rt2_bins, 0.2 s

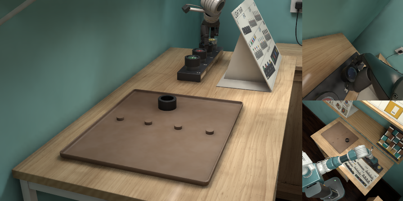R -35 -687 77, 0 0 -100, -82 -58 0, 52, tips 15 11 124, 24 78 125, 6 79 125, -10 40 60, -21 40 54. Base. Camera 1321 112 494, -71 -58 -39, -62 78 -3

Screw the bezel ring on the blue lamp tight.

0 128 128 128 128 128 119 155 128 128 128 128 128 128 128 128 128 128 128 127 128 128 127 128 128 128
